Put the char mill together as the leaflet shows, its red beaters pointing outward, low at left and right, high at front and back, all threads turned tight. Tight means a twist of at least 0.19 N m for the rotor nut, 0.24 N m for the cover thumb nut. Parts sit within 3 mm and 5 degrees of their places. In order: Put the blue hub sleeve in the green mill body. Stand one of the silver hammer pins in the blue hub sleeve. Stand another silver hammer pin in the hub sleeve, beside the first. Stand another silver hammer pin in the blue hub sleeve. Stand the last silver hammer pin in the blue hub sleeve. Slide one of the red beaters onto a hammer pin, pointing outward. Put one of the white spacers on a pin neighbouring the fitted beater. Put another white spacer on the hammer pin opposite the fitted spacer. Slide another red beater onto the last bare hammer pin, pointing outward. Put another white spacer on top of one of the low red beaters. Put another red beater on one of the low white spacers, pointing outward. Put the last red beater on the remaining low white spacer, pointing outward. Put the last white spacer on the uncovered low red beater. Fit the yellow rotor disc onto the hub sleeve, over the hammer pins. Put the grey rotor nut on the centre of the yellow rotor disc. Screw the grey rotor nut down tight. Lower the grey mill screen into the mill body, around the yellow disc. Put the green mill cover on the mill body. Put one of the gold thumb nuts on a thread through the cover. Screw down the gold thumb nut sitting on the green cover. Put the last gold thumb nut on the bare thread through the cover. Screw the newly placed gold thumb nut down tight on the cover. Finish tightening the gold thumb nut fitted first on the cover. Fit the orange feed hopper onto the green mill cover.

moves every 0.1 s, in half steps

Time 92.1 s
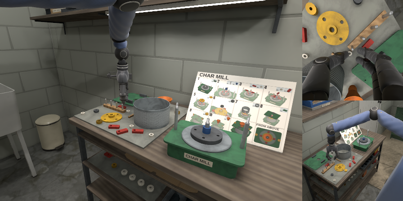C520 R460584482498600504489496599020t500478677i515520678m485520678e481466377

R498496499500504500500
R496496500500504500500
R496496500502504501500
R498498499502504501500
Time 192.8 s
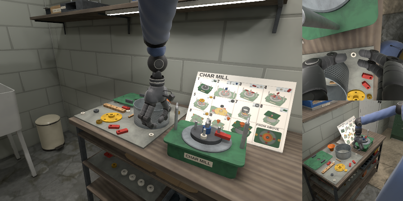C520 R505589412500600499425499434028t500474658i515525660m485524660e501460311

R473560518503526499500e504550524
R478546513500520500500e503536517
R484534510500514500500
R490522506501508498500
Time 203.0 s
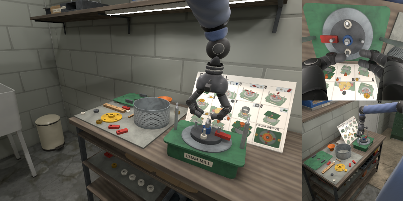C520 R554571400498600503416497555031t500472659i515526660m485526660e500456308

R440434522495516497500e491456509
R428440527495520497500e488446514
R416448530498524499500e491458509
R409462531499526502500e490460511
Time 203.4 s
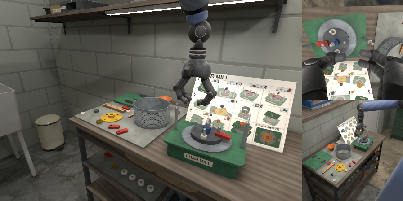C520 R539559406501600500426500567031t500472659i515526660m485526660e498445307

R406476531499528502500e493474514
R402494536501530503500e497494514
R400510535501530503500
R397522536501530503500
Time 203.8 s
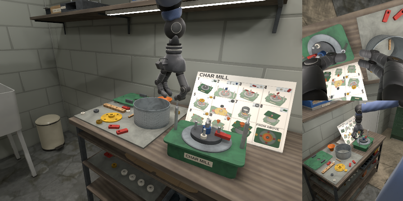C520 R519557412501600500442500582031t500472659i515526660m485526660e497441310

R395534535501530503500
R397542536499530502500e505530538
R397548536499530502500e505532545
R397552536502530501500e505536540
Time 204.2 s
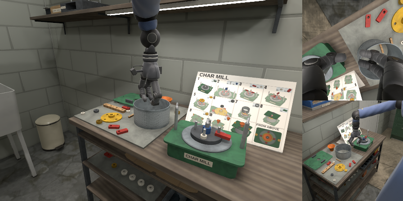C520 R497566420501600499463501593031t500472659i515526660m485526660e498447318

R399556532502530501500
R402558531501528503500
R405562533501528503500
R411564531502526501500e498550553
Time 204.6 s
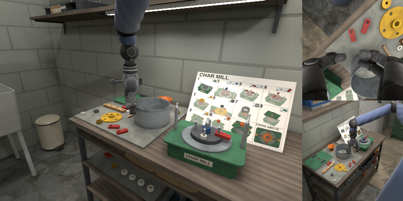C520 R476580427500600499484501599031t500472659i515526660m485526660e498456329

R420562527502522501500e496546549
R428556522502520501500e495548547
R441552520502518501500e496546540
R454544515502512501500
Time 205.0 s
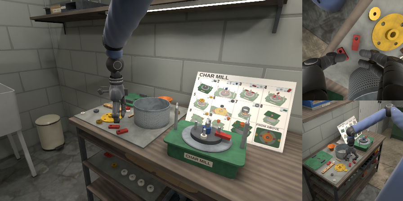C520 R461593432500600500500500600031t500472659i515526660m485526660e497465340

R464536509500508500500
R474524507500506500500
R484514505500504500500
R492506503
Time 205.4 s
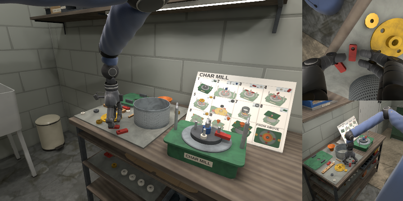C520 R455599434500600499505501600031t500472659i515526660m485526660e496470344

hold
R497498501
R497498501
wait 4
R496508500
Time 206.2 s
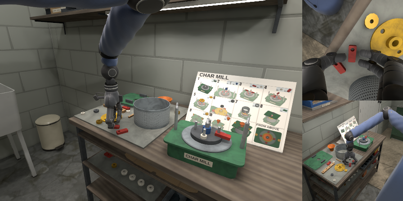C520 R455600434500600500505500600031t500472659i515526660m485526660e496471345

R494516499
R496512500
R497502501
hold
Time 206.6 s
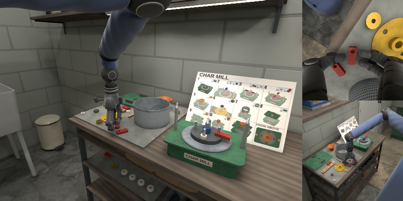C520 R454603434500600500505500600031t500472659i515526660m485526660e496473345

hold
Rt500507500i500495500m500495500
hold
Ri500495500m500495500
Rt500503500i500495500m500495500
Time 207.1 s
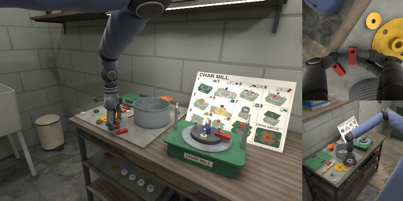C520 R454603434500600500505500600020t500478659i515521660m485522660e496473345

Rt500498500i500495500m500495500
Rt500497500i500495500m500495500
Ri500499500m500495500
Ri500501500m500495500
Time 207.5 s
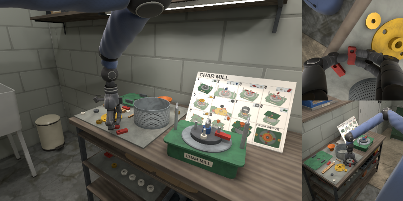C520 R454603434500600500505500600017t500476659i515516660m485516660e496473345

Rt500502499i500499499m500500499
Rt500505498i500497499m500499499
R498496499
R501494498500498500500i500497499m500498499
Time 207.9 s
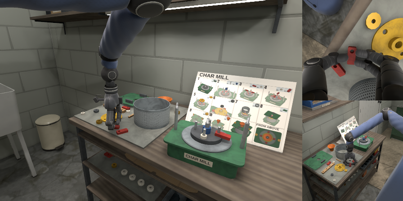C520 R455602434500600500505500600016t500478659i515516660m485516660e496473345

R506488496500494500500t500504499i500496499m500496499
R512480495501486498500t500505498m500495498
R521474490501478498500t500506498i500495499
R529468486500472500500
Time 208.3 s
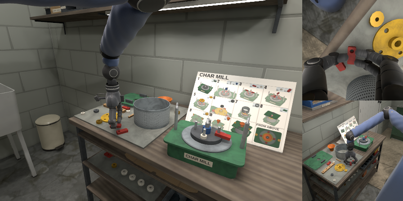C520 R458599433500600500495500600015t500478659i515515660m485515660e496470342

R540460482500464500500t500508496i500494497m500494497e507464463
R546454478500456500500e506456461
R553450475498450499500
R561444472498446499500
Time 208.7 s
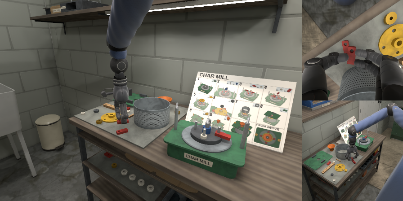C520 R468590428500600500464500593015t500478660i515515661m485515660e498461334

R566444470498442499500
R567444469498440499500e501454453
R564446469498438499500e499454457
R565444472500438500500e497454456
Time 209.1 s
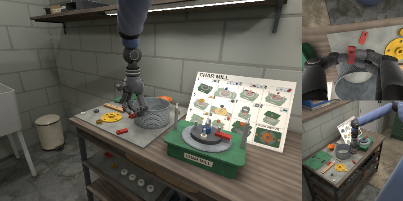C520 R483579422500600500426500568015t500478660i515515660m485515660e498450323

R566444470499440497500
R566442470499440497500
R566442470498438499500
R566444470498438499500
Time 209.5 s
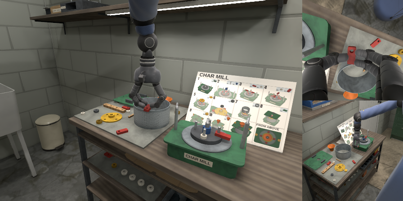C520 R498567415500600500404499527015t500478660i515515660m485515660e497441314

R564446469499440497500e491464473
R566448470499440497500e490462475
R564450469498438499500e490466479
R563454471498440499500e492474485
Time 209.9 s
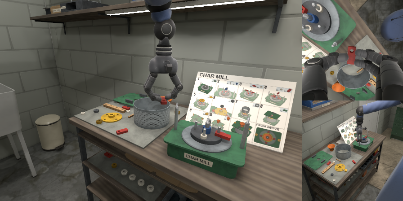C520 R513557408499600500402499481015t500478660i515515660m485515660e495433307

R563460471499442497500e493478487
R561472472499444497500e493480492
R555488474499446497500e501502494
R552506477498450499500e510528494
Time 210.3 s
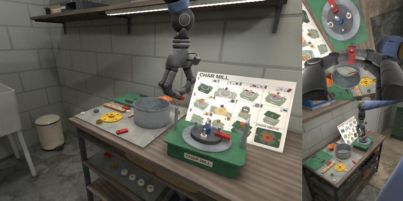C520 R527551403500600500419500442015t500478660i515515660m485515660e494429304

R547524477498456499500
R541534480499462497500
R530540484501470498500e513544496
R521542488501476498500e516556495
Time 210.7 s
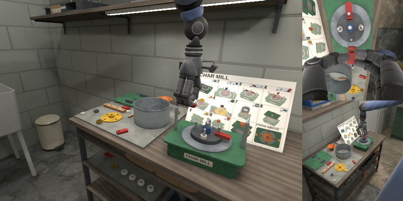C520 R537559398499600500439500421015t500478660i515515660m485515660e496435303

R516546490501482498500
R513540493499486497500
R507532495499492497500
R501520498500496500500e507528504
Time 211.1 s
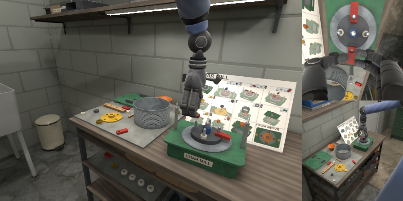C520 R540568397500600500448500414015t500478660i515515660m485515660e498442304

R499508497e507528499
R499500497501498498500e504516500
Re502508501
hold
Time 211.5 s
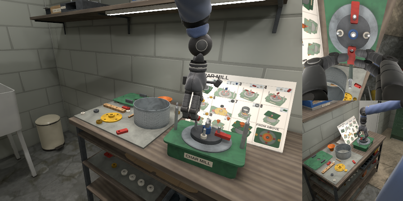C520 R541570396500600500450500414015t500478660i515515660m485515660e498445303

hold
hold
R497496501
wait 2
R496500498
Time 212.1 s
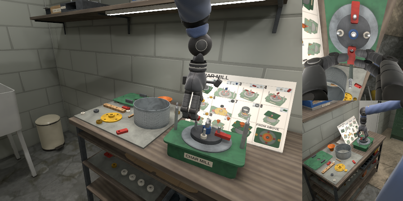C520 R541570396500600500450500414015t500478660i515515660m485515660e498445303

R495504497500502500500
R496510498
R497512501
R497520501
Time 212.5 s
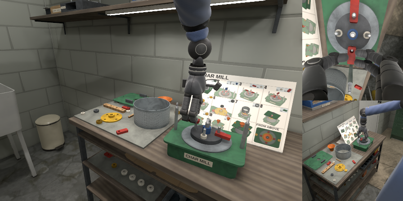C520 R541573396500600500449500414015t500478660i515515660m485515660e499446303

R497526501
R496530500
R496530500
R496520500
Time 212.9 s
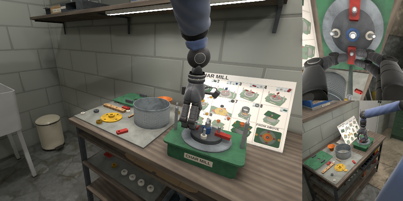C520 R541581396500600500449500414015t500478660i515515660m485515660e500450304

R496508498e504520502
Re503516499
hold
R497498501
hold
Rt500507497m500496499
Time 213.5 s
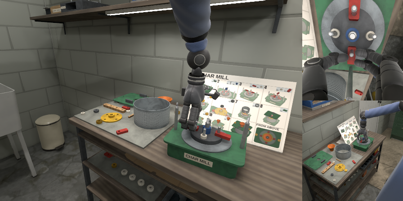C520 R541581396500600500449500414015t500478659i515515661m485516660e500452303

Rt500502499i500498499m500498500
Rt500499500i500501500m500501500
Rt500497500i500502500m500502500
Rt500496500i500504500m500504500
Rt500495500i500505500m500505500
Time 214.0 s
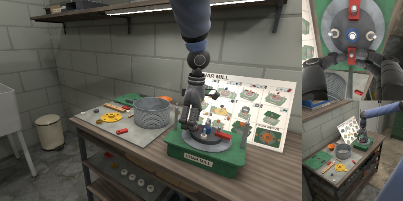C520 R541581396500600500449500414021t500475659i515518660m485518661e500452304

Ri500508500m500508500
Rt500499500i500506500
hold
Rt500501499m500501499
Rt500501499
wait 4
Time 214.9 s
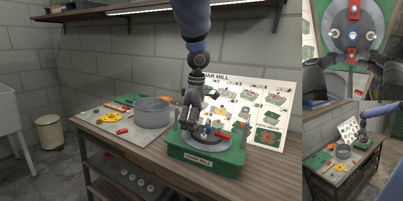C520 R541581396500600500449500414029t500474658i515525661m485524660e500452304

R496492500
R492484503
R488472505
R482460509
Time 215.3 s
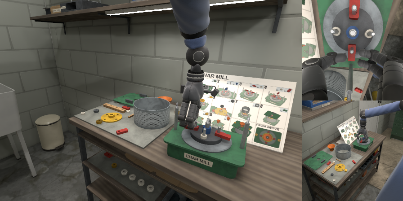C520 R539577397500600500449500414029t500474658i515525661m485524660e500451303

R476446513
R471436514
R463432520
R457436523
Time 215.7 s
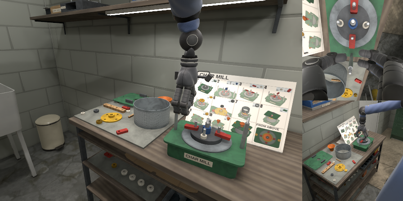C520 R533564401501600500449501414029t500474658i515525661m485524660e498445302

R447444530
R437458533e495478520
R429472540e496484527
R422490544e498496530
